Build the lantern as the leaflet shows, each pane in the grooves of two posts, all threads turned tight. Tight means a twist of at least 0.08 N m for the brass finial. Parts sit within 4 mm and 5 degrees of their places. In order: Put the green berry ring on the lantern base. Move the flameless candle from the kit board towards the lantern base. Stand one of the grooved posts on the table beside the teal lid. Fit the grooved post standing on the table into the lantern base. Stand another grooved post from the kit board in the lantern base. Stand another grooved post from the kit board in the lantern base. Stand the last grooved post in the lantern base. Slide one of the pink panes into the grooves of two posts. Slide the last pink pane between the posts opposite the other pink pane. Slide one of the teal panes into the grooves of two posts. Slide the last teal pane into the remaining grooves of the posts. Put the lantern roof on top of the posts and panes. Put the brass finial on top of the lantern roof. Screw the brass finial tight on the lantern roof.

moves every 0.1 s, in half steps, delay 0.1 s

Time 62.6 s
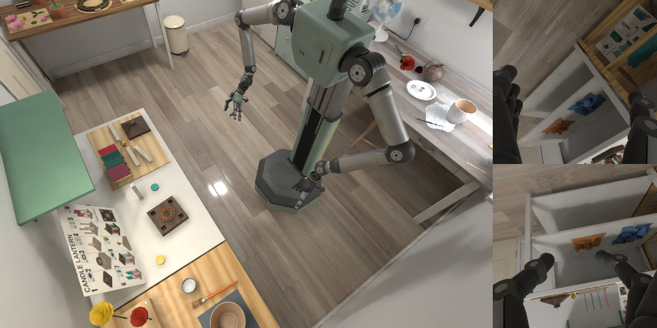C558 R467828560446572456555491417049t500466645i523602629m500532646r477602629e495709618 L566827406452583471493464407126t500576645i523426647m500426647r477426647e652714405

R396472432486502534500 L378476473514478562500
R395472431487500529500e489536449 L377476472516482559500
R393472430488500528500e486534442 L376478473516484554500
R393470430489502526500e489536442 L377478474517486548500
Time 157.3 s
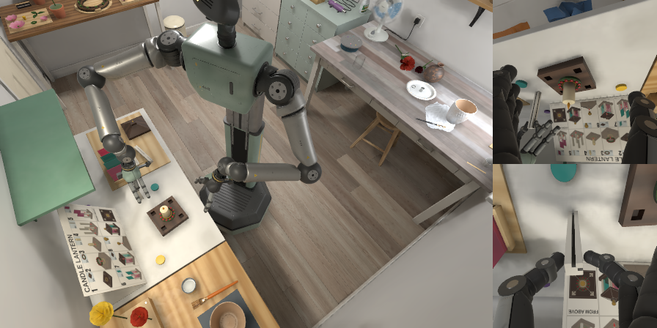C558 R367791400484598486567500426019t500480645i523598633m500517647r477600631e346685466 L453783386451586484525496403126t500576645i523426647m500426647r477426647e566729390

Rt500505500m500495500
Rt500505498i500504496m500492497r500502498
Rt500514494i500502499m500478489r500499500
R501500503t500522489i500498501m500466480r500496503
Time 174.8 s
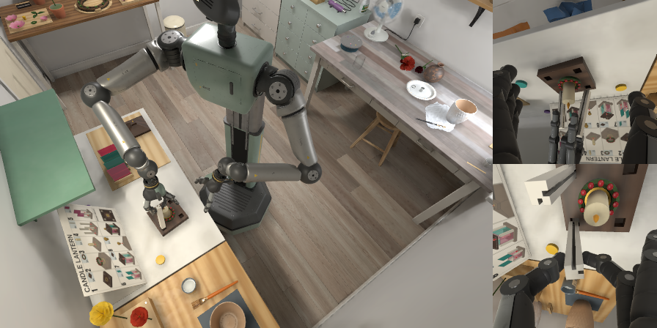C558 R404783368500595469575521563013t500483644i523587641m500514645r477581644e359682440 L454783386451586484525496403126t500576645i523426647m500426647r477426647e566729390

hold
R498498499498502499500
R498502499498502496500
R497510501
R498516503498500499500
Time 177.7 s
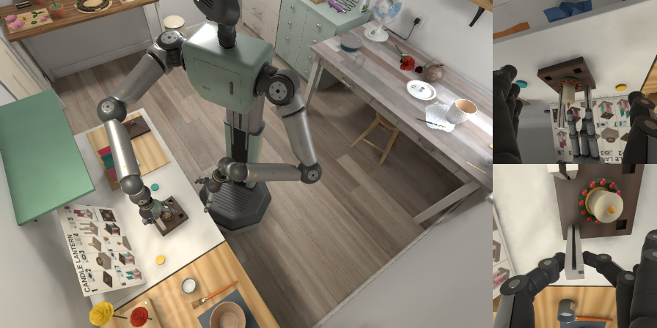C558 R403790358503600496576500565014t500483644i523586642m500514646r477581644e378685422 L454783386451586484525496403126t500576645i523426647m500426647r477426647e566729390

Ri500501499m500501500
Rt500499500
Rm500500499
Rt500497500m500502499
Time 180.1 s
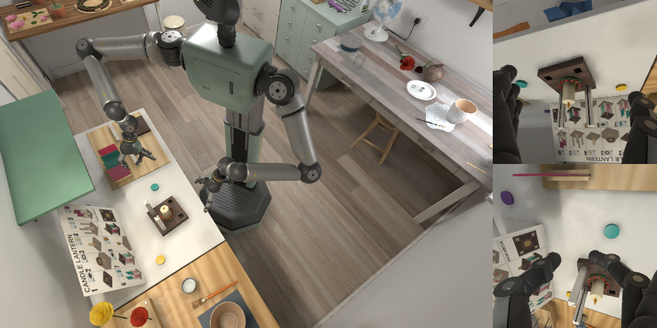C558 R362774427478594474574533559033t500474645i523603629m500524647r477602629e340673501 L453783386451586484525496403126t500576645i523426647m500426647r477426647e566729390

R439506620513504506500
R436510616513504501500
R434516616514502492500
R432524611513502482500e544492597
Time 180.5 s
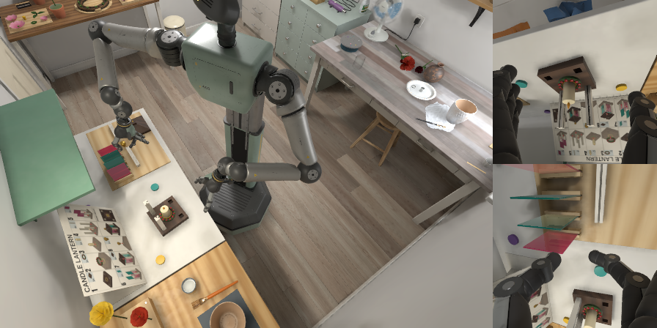C558 R348777452478596484575527560033t500474645i523603629m500524647r477602629e347670527 L453783386451586484525496403126t500576645i523426647m500426647r477426647e566729390

R430542607508502475500e539496575
R436558590504500470500e520500536
R444582573501500468500
R456594546496500472500
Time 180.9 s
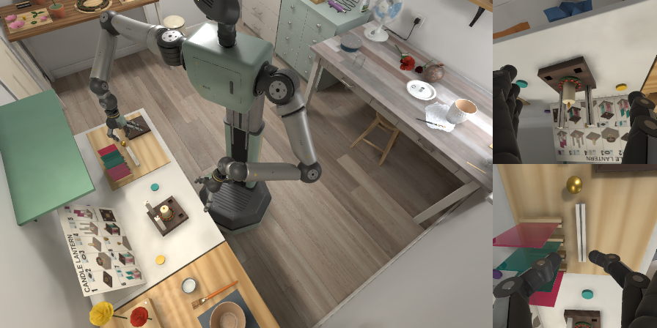C558 R334790473499599488579508560033t500474645i523603629m500524647r477602629e351670536 L453783386451586484525496403126t500576645i523426647m500426647r477426647e566729390

R472594523496498479500
R489580507498500487500
R502554501499500495500
R506532501
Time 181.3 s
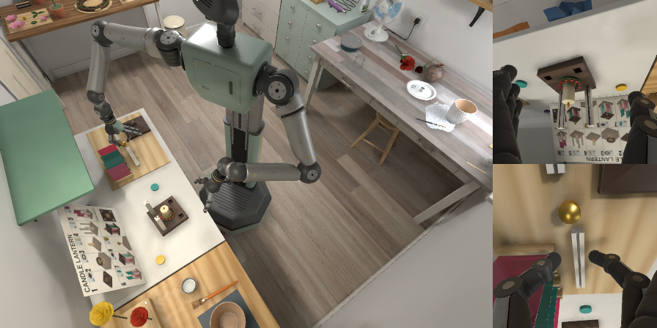C558 R330808476511599487579500561033t500474645i523603629m500524647r477602629e345674522 L453783386451586484525496403126t500576645i523426647m500426647r477426647e566729390

R503512502
R502502501
hold
R503498499
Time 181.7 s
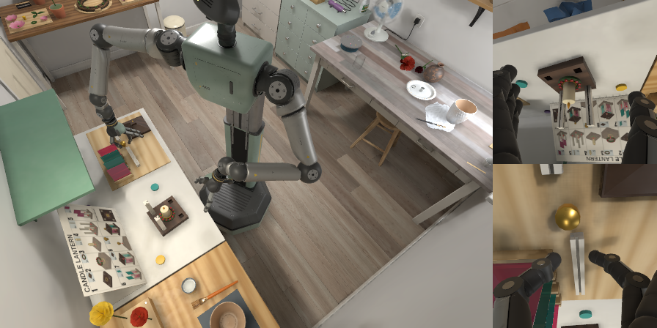C558 R330810476510598486579500561033t500474645i523603629m500524647r477602629e345675521 L453783386451586484525496403126t500576645i523426647m500426647r477426647e566729390

hold
hold
R504496500
R505496499
hold
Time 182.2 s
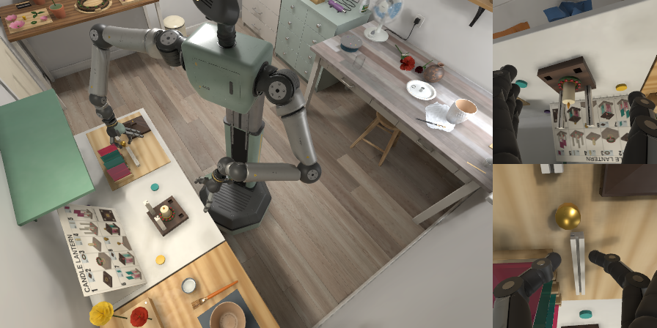C558 R330810476510599486579500561033t500474645i523603629m500524647r477602629e345674521 L453783386451586484525496403126t500576645i523426647m500426647r477426647e566729390

hold
hold
R504512500500502500500
R508524502
R511534502e496522476
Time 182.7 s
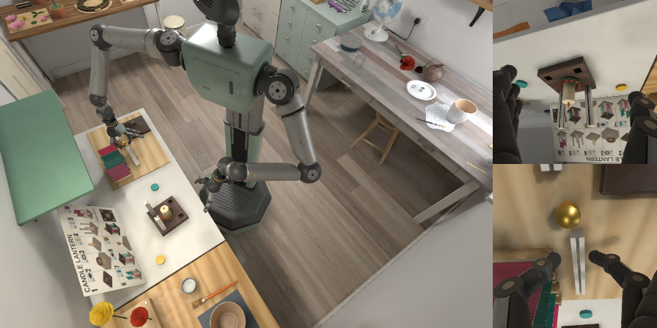C558 R331812475510599486580500561033t500474645i523603629m500524647r477602629e344676519 L453783386451586484525496403126t500576645i523426647m500426647r477426647e566729390

R510538499500502500500e497526477
R508530498
R504516498
R503506499
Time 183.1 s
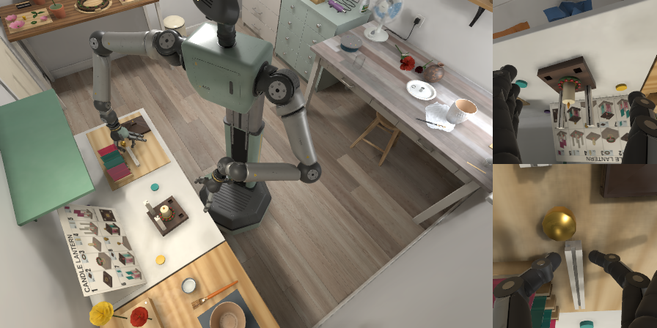C558 R332819475510598486580500560033t500474645i523603629m500524647r477602629e344680515 L453783386451586484525496403126t500576645i523426647m500426647r477426647e566729390

hold
R503498502
hold
hold
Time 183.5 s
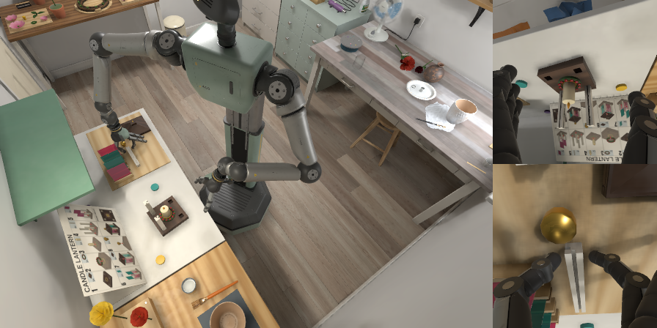C558 R332819475510598486580500560033t500474645i523603629m500524647r477602629e344680515 L453783386451586484525496403126t500576645i523426647m500426647r477426647e566729390

hold
R502498501
hold
hold
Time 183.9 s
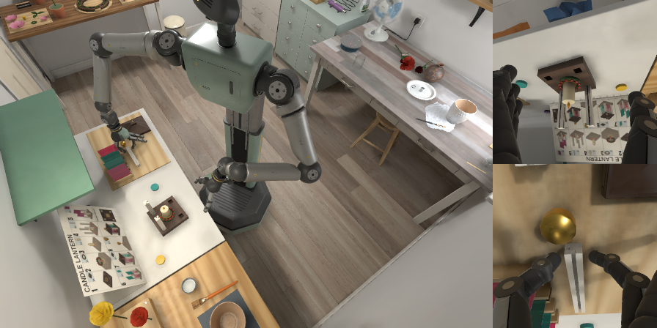C558 R332819475510599486580500560033t500474645i523603629m500524647r477602629e344680515 L453783386451586484525496403126t500576645i523426647m500426647r477426647e566729390

Rt500504500m500496500
R502498501t500505500m500495500
Rt500505500m500495500
Rt500506500m500495500
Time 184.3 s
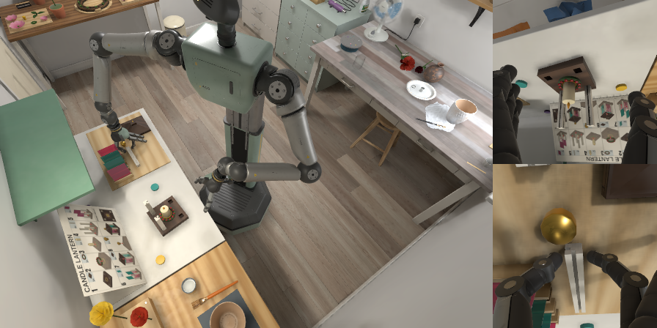C558 R332819475510599486580500560026t500477645i523603629m500520647r477602629e344680515 L453783386451586484525496403126t500576645i523426647m500426647r477426647e566729390

Rt500506500m500495500
Rt500506500m500495500
Rt500506500m500495500
Rt500502499m500498499
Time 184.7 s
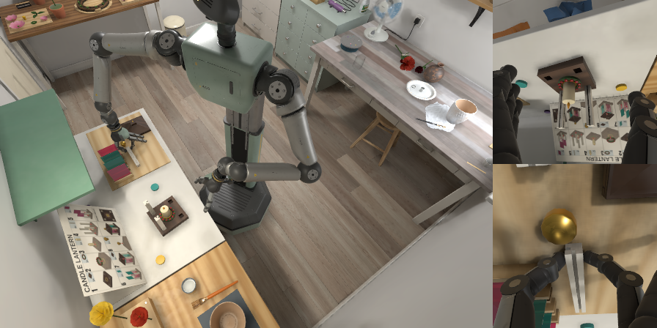C558 R332819475510599486580500560017t500482646i523603629m500516647r477602629e344680515 L453783386451586484525496403126t500576645i523426647m500426647r477426647e566729390

R503494502i500499501r500499501
R502486504i500498501
R499472502
R499456502498500499500i500499501r500499501
R502442501i500499501
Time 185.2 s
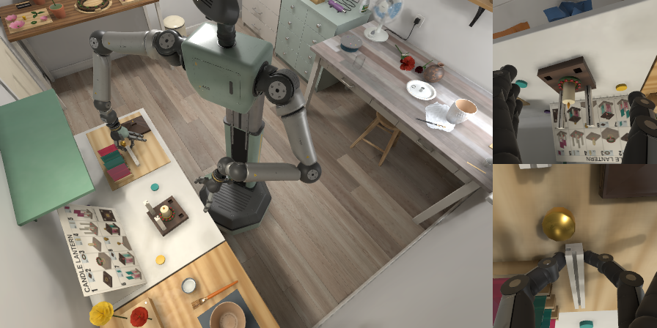C558 R332815475510598486580500560018t500482645i523600631m500517647r477602630e344677519 L453783386451586484525496403126t500576645i523426647m500426647r477426647e566729390

R504430498
R510426487
R519426476498498499500
R528436466
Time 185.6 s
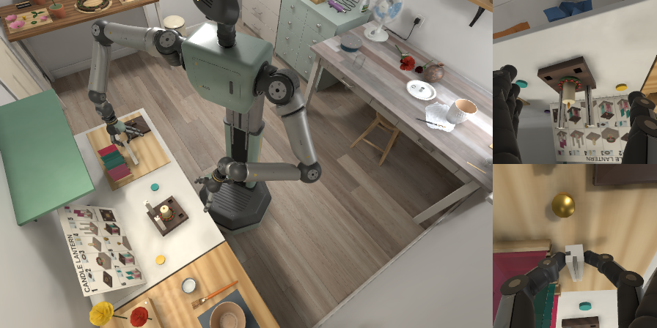C558 R333801473511598485580500560018t500482645i523599632m500517647r477601631e347671528 L453783386451586484525496403126t500576645i523426647m500426647r477426647e566729390

R537446455498500499500
R544462447
R547474442
R544484447499500497500
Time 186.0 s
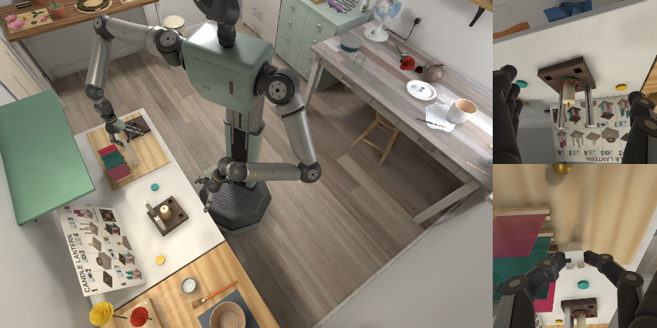C558 R341791463511598484580500560018t500482645i523599632m500517646r477601631e347670528 L453783386451586484525496403126t500576645i523426647m500426647r477426647e566729390

R540492454
R532498463
R523500477
R514500488
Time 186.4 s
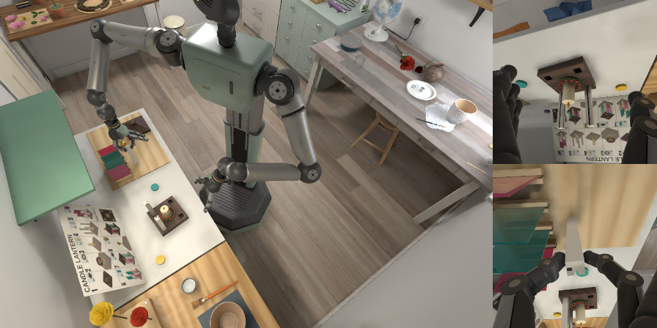C558 R348790453513598484580500560017t500482645i523599632m500517646r477601631e345672523 L453783386451586484525496403126t500576645i523426647m500426647r477426647e566729390

R508498495
R503498499
hold
hold
Rt500504499i500499501m500493498r500499501
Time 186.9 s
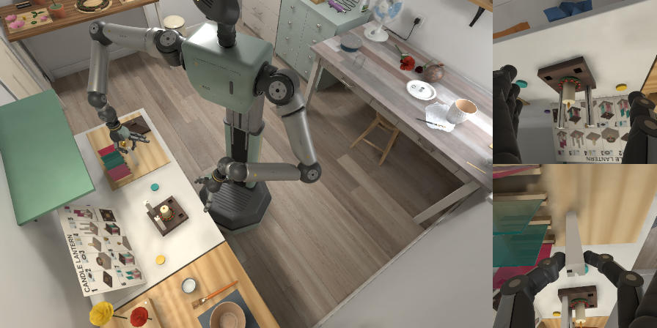C558 R349790452513598484580499560017t500482645i523599632m500516646r477601631e345672522 L453783386451586484525496403126t500576645i523426647m500426647r477426647e566729390

Rt500508497i500495504m500487495r500497502
R502490501t500512496i500494505m500482493r500494505
R504480500499500502500i500494505r500493505
R512466496498500503500t500512496i500493505m500483493r500494505
R523456489499500506500i500494504r500493505
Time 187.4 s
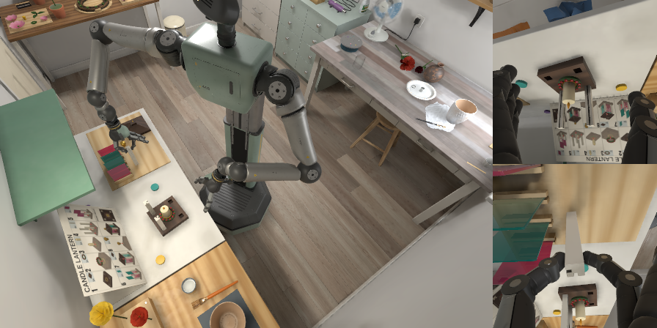C558 R351785451511598483580501560015t500483645i523591638m500515646r477594637e346671524 L453783386451586484525496403126t500576645i523426647m500426647r477426647e566729390

R545454469496500514500r500493504
R565458451495500520500i500496503r500495503
R585466434493498524500i500495503r500495503
R594478424491498523500i500497502r500493504e475520403
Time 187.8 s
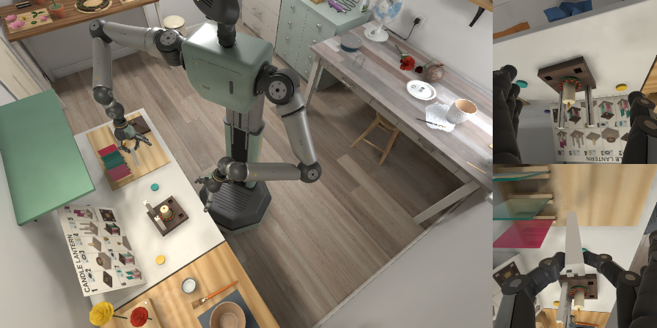C558 R362777441499598479579514560015t500483645i523587641m500515646r477587640e344672519 L453783386451586484525496403126t500576645i523426647m500426647r477426647e566729390

R600490416491496515500i500500499r500494503e473526378
R596496411488496504500i500500499e486526374
R601504414488494493500i500499500r500497501
R600506416488492486500i500495503r500497501
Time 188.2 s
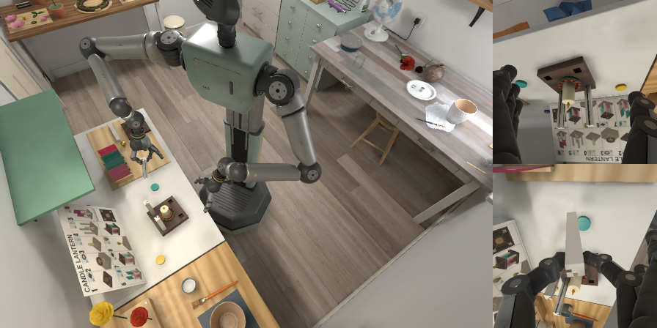C558 R383777422495596471576522561015t500483645i523585642m500515646r477581644e340677494 L453783386451586484525496403126t500576645i523426647m500426647r477426647e566729390

R595510425488492481500t500513495i500494503m500481492r500497501
R588512429487494478500t500515494m500477490
R573514442488494481500t500518492m500474487
R554514458490496489500t500520491i500498501m500470485e511520460
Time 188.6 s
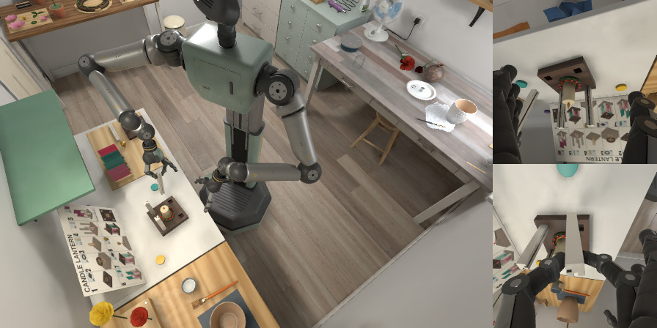C558 R402780406510593464576517563014t500483645i523579645m500515646r477578645e342684479 L453783386451586484525496403126t500576645i523426647m500426647r477426647e566729390

R532512475494498494500t500522489m500467482
R516508486t500521490m500469483r500499501
Rt500515494i500497501m500477490r500497501
R503500502t500510496m500483493r500498501
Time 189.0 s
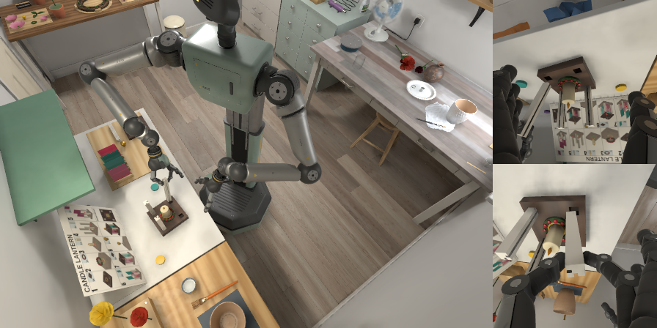C558 R406782402512592462576517563014t500483644i523578645m500515646r477577645e344686475 L453783386451586484525496403126t500576645i523426647m500426647r477426647e566729390

Ri500499500
Rr500501500
hold
R502500501497498501500
R502504501
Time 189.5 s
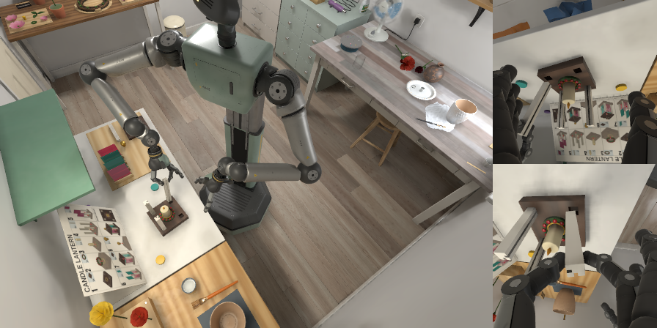C558 R406782402512591461575517563014t500483645i523576646m500515646r477577646e344686475 L453783386451586484525496403126t500576645i523426647m500426647r477426647e566729390

R503512502498498499500
R503516502
R503518502
R502514501
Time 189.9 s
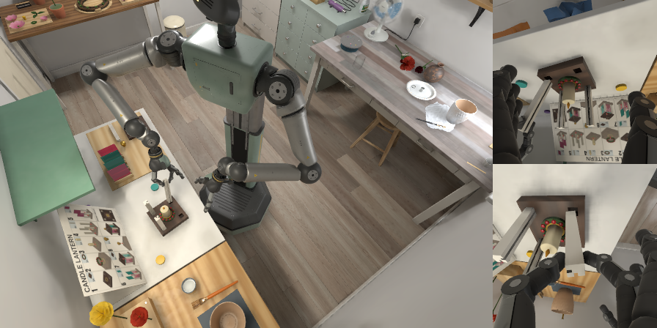C558 R407785402513591460575517564014t500483645i523577645m500515646r477577646e344688476 L453783386451586484525496403126t500576645i523426647m500426647r477426647e566729390

R501508505
R502502508
R502500501505500499500
R502500492512500500500
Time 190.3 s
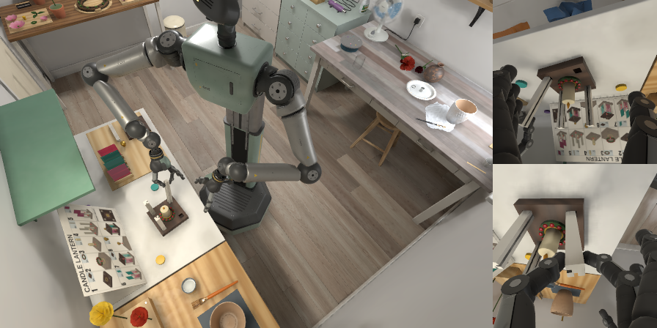C558 R407787403513591461575517564014t500483645i523577645m500515646r477577646e344689475 L453783386451586484525496403126t500576645i523426647m500426647r477426647e566729390

R500498481517500499500t500512495i500501500m500481491r500501499
R498500476522500499500t500511496m500483493
R500502477519500500500
R500500481516500500500
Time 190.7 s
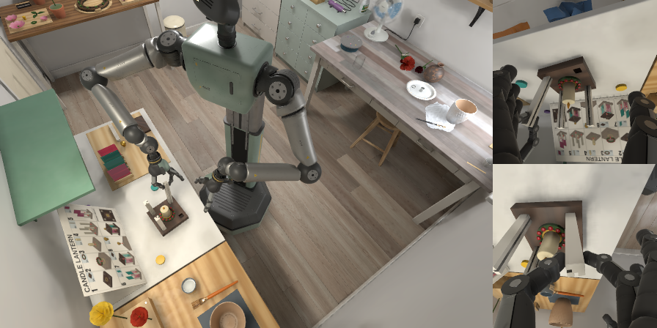C558 R406787398514595473575507566014t500483645i523578645m500515646r477577645e347688464 L453783386451586484525496403126t500576645i523426647m500426647r477426647e566729390

R500500493
hold
R501498503
R501498503500500500500
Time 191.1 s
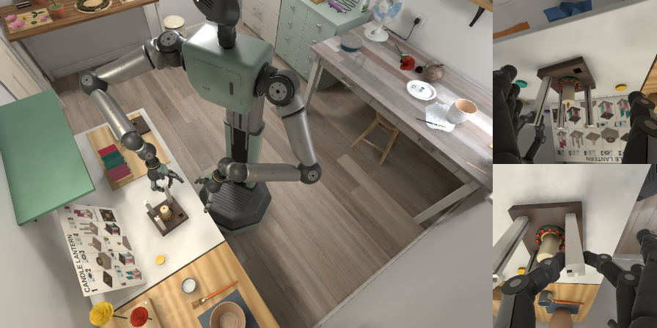C558 R406788397514597478575504566014t500483645i523578645m500515646r477578645e348687461 L454783386451586484525496403126t500576645i523426647m500426647r477426647e566729390

R501500498503500499500
R501504491507500500500
R500508484512500500500
R500510481513500498500
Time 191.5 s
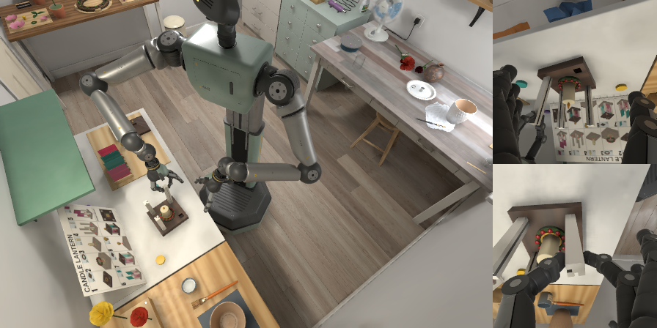C558 R406788395515597482575501566014t500483645i523578645m500515646r477578645e350688457 L453783386451586484525496403126t500576645i523426647m500426647r477426647e566729390

R500510484512500500500
R501506494
R502502501t500512495m500481491
Rt500515494m500477489
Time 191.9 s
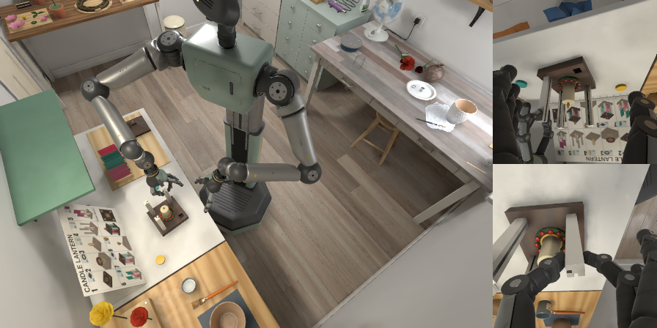C558 R406790392515598488575497566014t500483645i523578645m500515646r477578645e352688452 L454783386451586484525496403126t500576645i523426647m500426647r477426647e566729390

Rt500518493m500474487
Rt500514494m500478490
Rt500505498m500492497
Rt500499500m500501500
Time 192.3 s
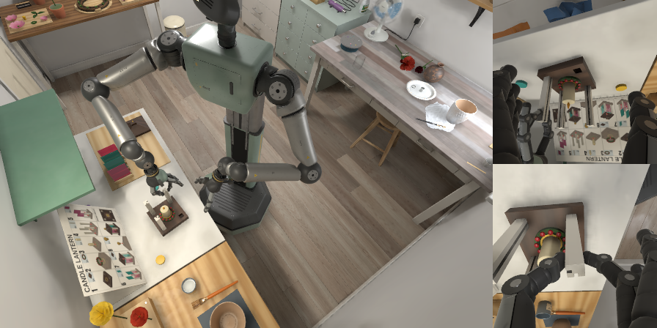C558 R406790392515598488575497566015t500483645i523578645m500515646r477578645e352688452 L454783386451586484525496403126t500576645i523426647m500426647r477426647e566729390

Rt500499500
Rt500499500
Rt500499500m500500499
Rt500496500m500502500
Rt500492500i500508496m500507500r500508496
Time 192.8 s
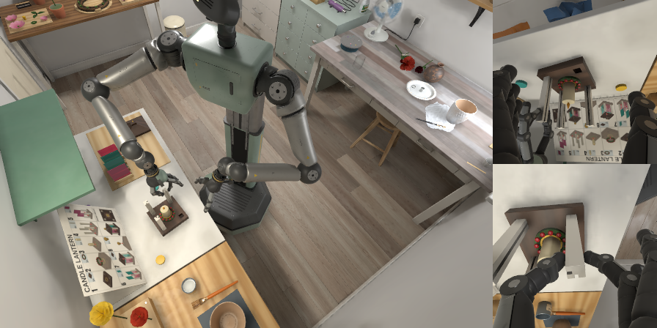C558 R406790393515598488575497566019t500481645i523578645m500517646r477578645e352688452 L453783386451586484525496403126t500576645i523426647m500426647r477426647e566729390

Ri500514492m500507500r500516491
Rt500495500i500519488m500505500
Rt500498500r500513492
Ri500511492r500510493
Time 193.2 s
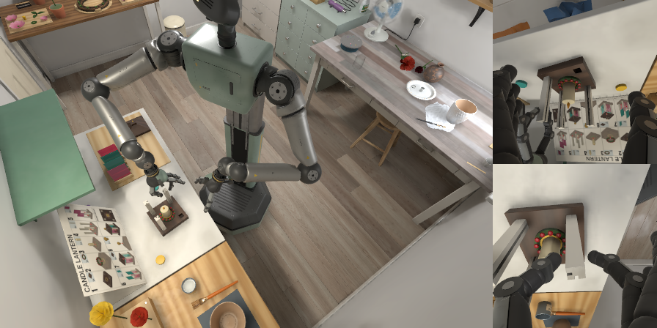C558 R406790393515598488575497566032t500474645i523594635m500524646r477593636e352688453 L453783386451586484525496403126t500576645i523426647m500426647r477426647e566729390

Ri500508494r500508494
R501490503r500506495
R500478504500502500500
R492464509500506500500
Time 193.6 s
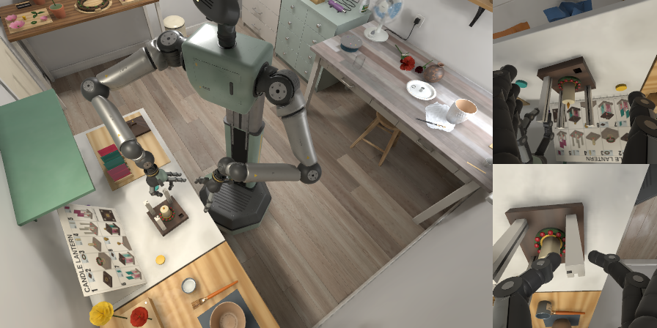C558 R406788393515598488575497566032t500474645i523602629m500524646r477601630e352687453 L453783386451586484525496403126t500576645i523426647m500426647r477426647e566729390

R481452519502512501500
R461448537503524502500
R442452556502536504500e464464567
R426458572499548506500
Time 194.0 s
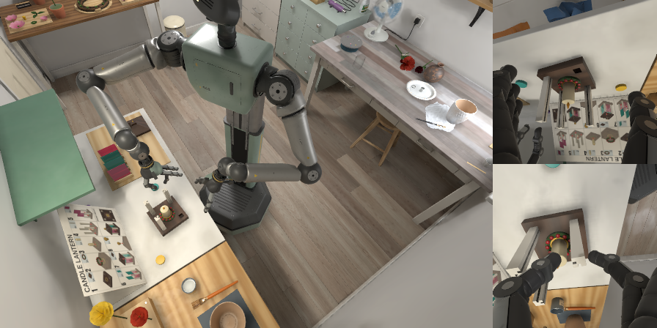C558 R398778400511599487586497552032t500474645i523602629m500524646r477602630e346681463 L454783386451586484525496403126t500576645i523426647m500426647r477426647e566729390

R417464583496560510500
R414468583494568510500
R418474581492570509500
R422480579490570508500
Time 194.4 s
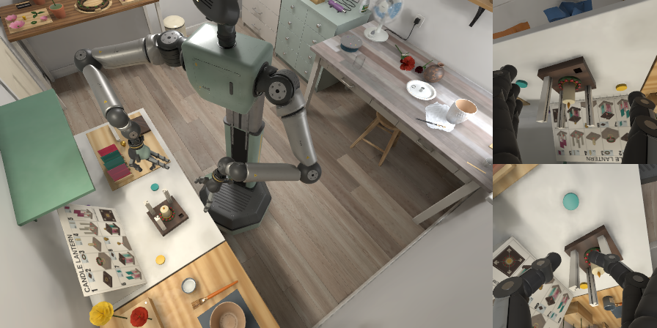C558 R379771418497598480600504506032t500474645i523602629m500524646r477602630e340676488 L453783386451586484525496403126t500576645i523426647m500426647r477426647e566729390

R424482575491572506500
R427484570492572502500
R428486568493572500500
R430490569494572499500
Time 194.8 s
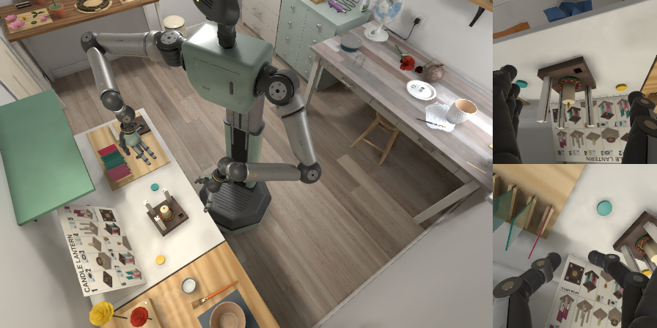C558 R362768434483596479588505453032t500474645i523602629m500524646r477602630e342673510 L453783386451586484525496403126t500576645i523426647m500426647r477426647e566729390

R431494570494572494500
R428496571494574494500
R430500572494574494500
R434506570493572496500
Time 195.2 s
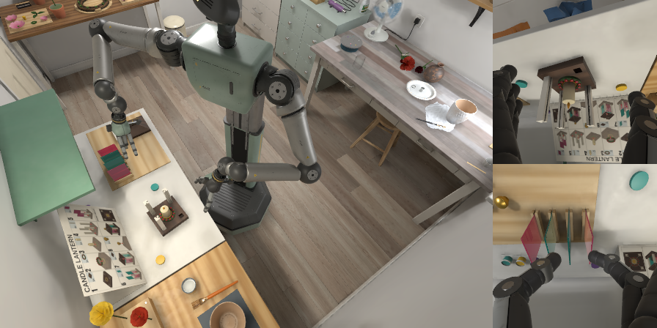C558 R347768449478596485550498414032t500474645i523602629m500524646r477602630e346669526 L453783386451586484525496403126t500576645i523426647m500426647r477426647e565729390

R433510572495572497500
R434516570498570496500
R435526573500574496500
R437538572503574495500
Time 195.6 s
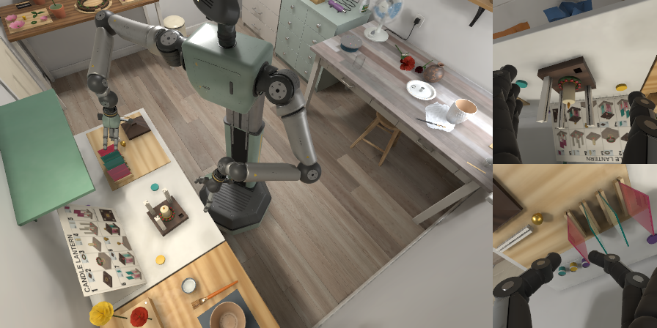C558 R332772465476597496497495400032t500474645i523602629m500524646r477602630e350667533 L453783386451586484525496403126t500576645i523426647m500426647r477426647e565729390

R441550570507572497500
R448568569509572501500
R456582565512568503500
R467592555513562506500
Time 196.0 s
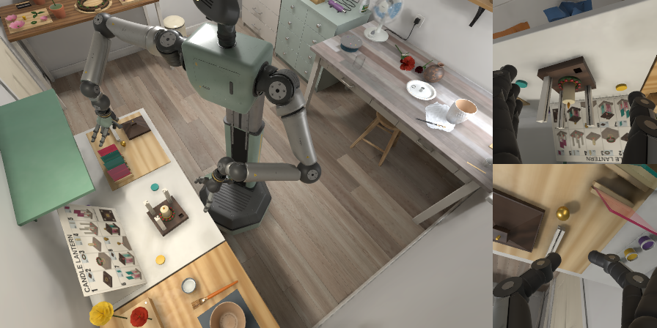C558 R320786481480597514447501416032t500474645i523602629m500524646r477602630e347670527 L453783386451586484525496403126t500576645i523426647m500426647r477426647e565729390

R476598544511556509500e475540426
R485592536508546510500e481540427
R489570522504532509500e489534442
R498548515500518507500e493522461
